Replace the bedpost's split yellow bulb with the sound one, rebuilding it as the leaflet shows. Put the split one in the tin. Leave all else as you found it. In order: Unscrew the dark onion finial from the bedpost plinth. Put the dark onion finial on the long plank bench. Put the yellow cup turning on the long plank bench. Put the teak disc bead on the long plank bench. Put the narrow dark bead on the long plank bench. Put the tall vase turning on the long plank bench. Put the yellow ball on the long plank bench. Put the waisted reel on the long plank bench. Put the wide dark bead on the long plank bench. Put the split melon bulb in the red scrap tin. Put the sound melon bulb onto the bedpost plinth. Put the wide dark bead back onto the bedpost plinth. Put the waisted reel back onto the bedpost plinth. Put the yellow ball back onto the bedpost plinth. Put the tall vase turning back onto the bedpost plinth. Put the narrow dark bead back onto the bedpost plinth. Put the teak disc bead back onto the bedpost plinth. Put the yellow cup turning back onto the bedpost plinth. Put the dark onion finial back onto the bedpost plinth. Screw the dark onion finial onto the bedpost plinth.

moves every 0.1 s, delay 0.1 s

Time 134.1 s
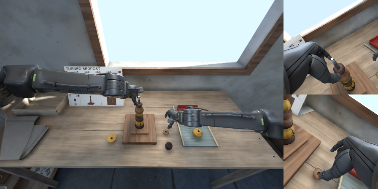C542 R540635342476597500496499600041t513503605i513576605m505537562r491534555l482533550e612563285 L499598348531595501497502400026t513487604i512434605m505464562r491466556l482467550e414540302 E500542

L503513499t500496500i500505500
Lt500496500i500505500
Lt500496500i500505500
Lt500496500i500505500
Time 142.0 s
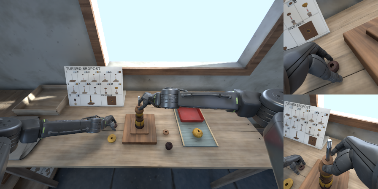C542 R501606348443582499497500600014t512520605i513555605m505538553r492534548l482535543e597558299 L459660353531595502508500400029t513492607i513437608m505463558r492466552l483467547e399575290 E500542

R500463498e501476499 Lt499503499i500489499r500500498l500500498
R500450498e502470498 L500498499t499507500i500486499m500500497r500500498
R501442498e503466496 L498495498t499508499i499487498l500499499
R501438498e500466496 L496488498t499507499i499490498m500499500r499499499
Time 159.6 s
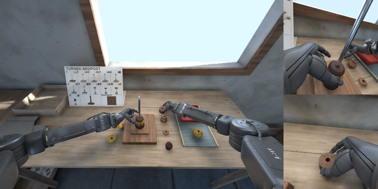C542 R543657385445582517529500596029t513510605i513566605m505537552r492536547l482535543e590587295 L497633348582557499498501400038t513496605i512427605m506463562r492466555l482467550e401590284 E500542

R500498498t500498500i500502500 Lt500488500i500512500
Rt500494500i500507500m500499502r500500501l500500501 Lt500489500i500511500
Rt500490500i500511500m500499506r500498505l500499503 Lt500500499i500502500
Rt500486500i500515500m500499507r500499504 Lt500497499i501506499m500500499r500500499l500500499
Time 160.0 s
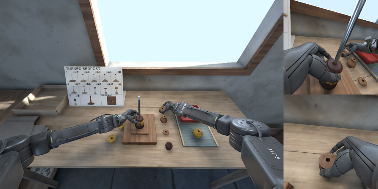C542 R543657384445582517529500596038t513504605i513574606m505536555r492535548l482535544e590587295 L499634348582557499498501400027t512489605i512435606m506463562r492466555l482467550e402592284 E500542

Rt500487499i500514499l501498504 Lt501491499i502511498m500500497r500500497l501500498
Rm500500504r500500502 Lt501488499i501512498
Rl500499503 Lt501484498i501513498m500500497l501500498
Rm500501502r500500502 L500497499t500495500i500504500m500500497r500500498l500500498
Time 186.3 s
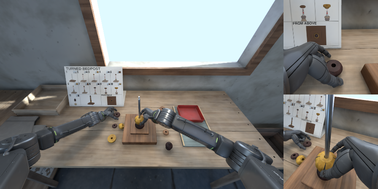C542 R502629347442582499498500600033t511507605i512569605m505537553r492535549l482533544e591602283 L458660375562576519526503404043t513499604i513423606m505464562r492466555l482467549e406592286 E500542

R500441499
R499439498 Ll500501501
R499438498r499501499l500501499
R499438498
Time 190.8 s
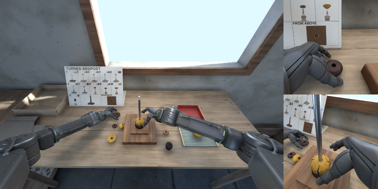C542 R506634348443582498497500600081t513491603i520586605m505588605r491534555l482532551e596594286 L458660375562576519526503404043t513499604i513423606m505464562r492466555l482468550e406593286 E500542

hold
hold
R492508499t500508501i500498500m500496500e493503503
R485516499t500513501i500492500m500490500e486509504
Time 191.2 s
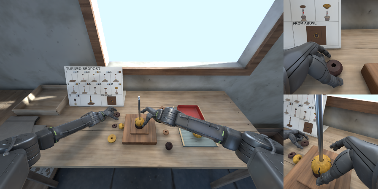C542 R504636348443582498497500600076t513495604i520583606m505586605r491534555l482532551e596594286 L458660375562576519526503404043t513499604i513423606m505464562r492466555l482468550e406593286 E500542

R485520499t500515501i500491500m500488500e485511503
R489517498t500512500i500493499m500488500e488510501
R495511498t500512500i500493499m500488500
Rt500499500i500491499m500488500
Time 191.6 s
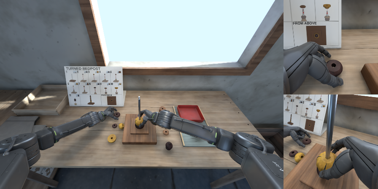C542 R501641348443582498497500600053t513506605i520572605m505571605r491534555l482532551e592597287 L458660376562576519526503404043t513499604i513423606m505464562r492466555l482468550e406592286 E500542

Ri500490500m501500500
Rt499509499i500501500m500499499l500501499
Rt500520498i500502500m500498499r500500498l500500498
Rt501525497i499498500m500492499l501500498
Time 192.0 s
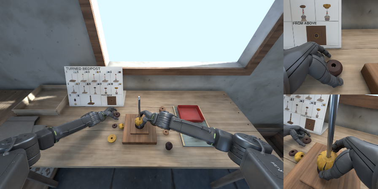C542 R501641347443582498497500600051t512507604i520571605m505571605r491534554l482533549e592597287 L458660375562576519526503404043t513499604i513423606m505464562r492466555l482468550e406592286 E500542

Rt501520498i499494500r500500497l501500498
Rt502520497i499492499m500489498l501500498
R500498500r500500498l501500498
R500494499r500500498l500500498
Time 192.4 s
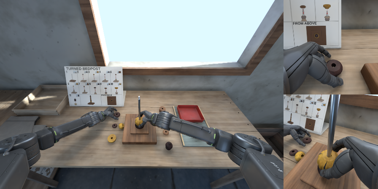C542 R501641348443582498497500600050t513508604i520570605m506570605r492534552l483533547e592597287 L458660376562576519526503404043t513499604i513423606m505464562r492466555l482468550e406592286 E500542

R500486498t501521497i500493500r500500498l500500498
R500476498
R500466498r500500498l500501498
R500458498
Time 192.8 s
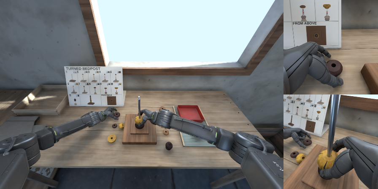C542 R500635347443582499498500600050t513508604i520571605m506571605r492533550l482533545e593595288 L458660375562576519526503404043t513499604i513423606m505464562r492466555l482468550e406592286 E500542

R500453498e506479511
R501451499r500501499l500501499e506477511
R501450499e505475512
R501450499e503476511
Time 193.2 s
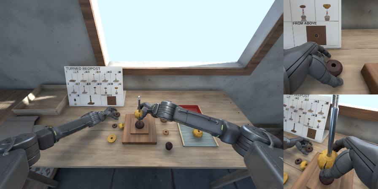C542 R501617347443582499498500600050t513508604i520571605m506571605r492534548l482534543e595588291 L458660375562576519526503404043t513499604i513423606m505464562r492466555l482468550e406592286 E500542

R500450499e502477511
R500450499t502520498i499492500r500501499l500501499e501477511
R500450499e500476511
R500450498e500476510
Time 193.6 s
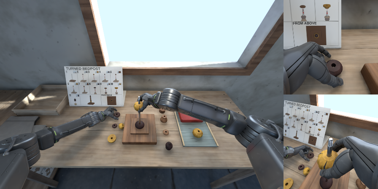C542 R501603347443582499498500600050t513508604i520571606m506571605r492535547l482535543e595580295 L458660375562576519526503404043t513499604i513423606m505464562r492466555l482468550e406592286 E500542

R500454498e499477509
R500462498
R500473499
R500485499
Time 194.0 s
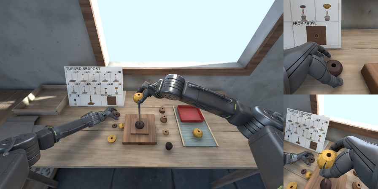C542 R500590347443582498497500600050t514508605i520571606m506571605r492535547l481535543e595574297 L458660375562576519526503404043t513499604i513423606m505464562r492466555l482468550e406593286 E500542

R501493499
R501497499
hold
hold
R500495499
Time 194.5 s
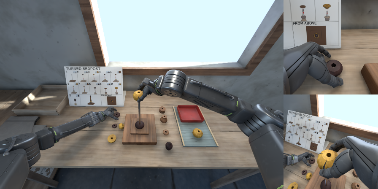C542 R500589347443582498497500600050t514508605i520571606m506571605r492535547l481535543e595573297 L458660375562576519526503404043t513499604i513423606m505464562r492466555l482468550e406593286 E500542

R500489499t500520497r499501500
R500478499
R502470499
R512466501500502500500
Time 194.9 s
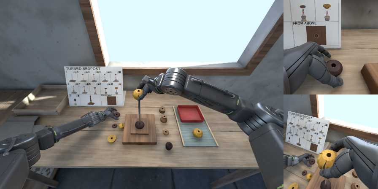C542 R500584347443582498497500600050t513508605i520571606m506571605r491536547l481535543e594571298 L458660375562576519526503404043t513499604i513423606m505464562r492466555l482468550e406593286 E500542

R523468505500504501500e514476496
R538481509500507500500e526477487
R549495513500510500500e532486480
R559506515500512500500e534496474
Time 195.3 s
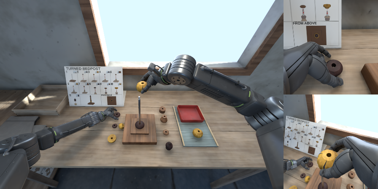C542 R509576349443582501503500600050t513508605i520571606m506571605r491536547l481535543e601564295 L458660375562576519526503404043t513499604i513423606m505464562r492466555l482468550e406593286 E500542

R565510517500513500500e536502469
R568512518500513500500e533503468
R569513519500513500500e529505469
R569513519500514500500e525507470
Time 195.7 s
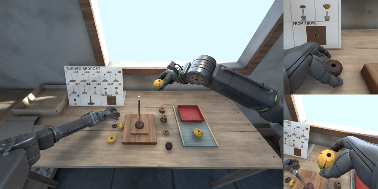C542 R532579356443582511519500598050t513508605i520571606m506571605r491536547l481535543e612564285 L458660375562576519526503404043t513499604i513423606m505464562r492466555l482468550e406592286 E500542

R569514519500514500500e522506471
R568514518501514500500e519503473
R568515518501515499500e517501475
R567518518500517499500e513500480
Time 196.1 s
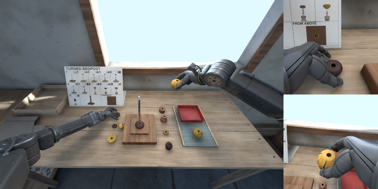C542 R555585363445581520534500594050t513508605i520571606m506571605r491536547l481535543e619566275 L458660375562576519526503404043t513499604i513423606m505464562r492466555l482468550e406593286 E500542

R565523517500518499500
R561532516500517500500
R556540515500514500500
R548549513500509500500
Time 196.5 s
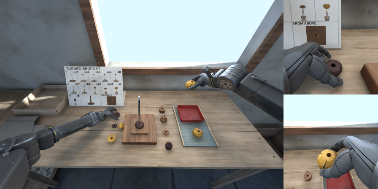C542 R576594369450582529551501586050t513508605i520571606m506571605r491536547l481535543e622567269 L458660375562576519526503404043t513499604i513423606m505464562r492466555l482468550e406592286 E500542

R540557511
R529564507
R520568505
R511570502t499520497e491523505
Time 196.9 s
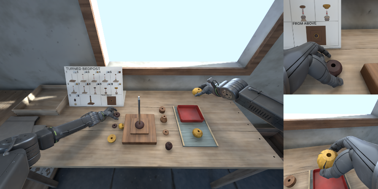C542 R587611372451582531554501584050t513508605i520571606m506571605r491536547l481535543e621573268 L458660375562576519526503404043t513499604i513423606m505464562r492466555l482468550e405592286 E500542

R505572501e488525507
R501573499e485528509
R498572499e482531509
R498565498e481530509
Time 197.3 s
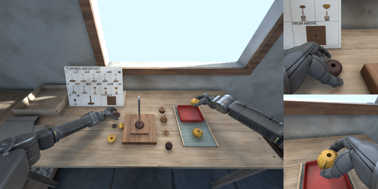C542 R589638373451582531554501584050t512509605i520571606m506571605r491536547l481535543e618581270 L458660375562576519526503404043t513499604i513423606m505464562r492466555l482468550e405592286 E500542

R497555498e482527508
R498539498e485520507
R498525498e489514505
R499513499t502520497e493508504
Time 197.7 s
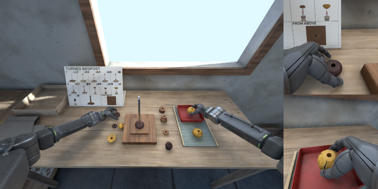C542 R589653373451582531554501584050t512509605i520571606m506571605r491536547l481535543e613588272 L458660375562576519526503404043t513499604i513423606m505464562r492466555l482468550e405592286 E500542

R499506499e496504503
Re497503502
hold
hold
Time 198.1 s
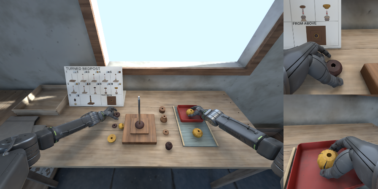C542 R589654373451582531554500584050t513509605i520571606m506571605r491536547l481535543e612589272 L458660376562576519526503404043t513499604i513423606m505464562r492466555l482468550e406592286 E500542

hold
Rt500510500i500496500m500494500
R499499499t499500500i499500500m500499500
Rt500499500i500501500m500501500
R499500499t500499500i500502500m500502500
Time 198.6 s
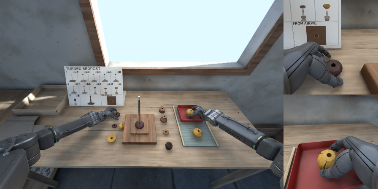C542 R589655373451582531554500584053t513506605i520572606m506572605r491536547l481535543e612589272 L458660375562576519526503404043t513499604i513423606m505464562r492466555l482468550e406592286 E500542

Rt500499500i500502500m500502500
R500498498t500498500i500503500m500503500
R504492496t500492500i500508500m500508500r500498502l500499503
R507484494t500487500i500513500m500513500r501498503
R511470492t500488499i500512499m500512500r500499506l501498504
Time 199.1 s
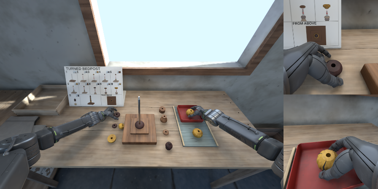C542 R590652372452582531555500584075t513496605i520584605m506583606r492534550l481534545e613588271 L458660375562576519526503404043t513499604i513423606m505464562r492466555l482468550e406592286 E500542

R511459488i500506499l500499502
R508455476500498500500r500499503l501498503
R504459462500496500500r500500502e528468469
R501472448500493500500r500500502l501499502e528466462
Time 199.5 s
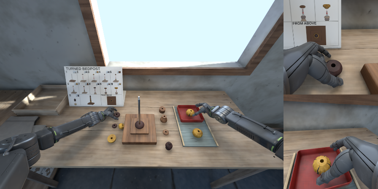C542 R593640366451582531553500585081t513492604i520587605m506588605r491534554l482532548e621580264 L458660375562576519526503404043t513499604i513423606m505464562r492466555l482468550e405592286 E500542

R499486439500491500500
R499496435500488500500
R498504435500487501500l500501501
R498517442500490501500
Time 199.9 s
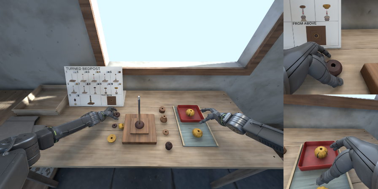C542 R593637344448582525542499591081t513492604i520588605m506588605r491534555l482533550e628569250 L458660376562576519526503404043t513499604i513423606m505464562r492466555l482468550e405592286 E500542

R498530451
R498534466
R498530480499498500500
R498519491
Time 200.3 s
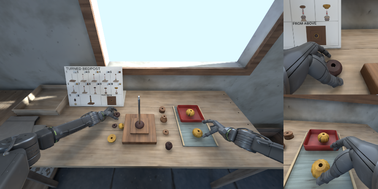C542 R593646334447582523539500592081t513492604i520588605m506588605r491534555l482533550e629570244 L458660376562576519526503404043t513499604i513423606m505464562r492466555l482468550e405592287 E500542

hold
R499503498
hold
hold
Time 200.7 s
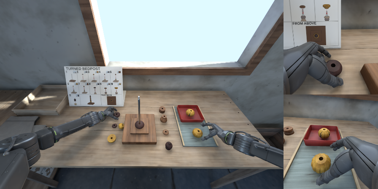C542 R592649333447582522538500592081t513492604i520588605m506588605r491534555l482533550e629571245 L458660376562576519526503404043t513499604i513423606m505464562r492466555l482468550e405592286 E500542

hold
hold
hold
R499499498
hold
hold
R499499499
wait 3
R491508502t500508501i500493501m499495500
R484516505t500514501i500487501m499489500
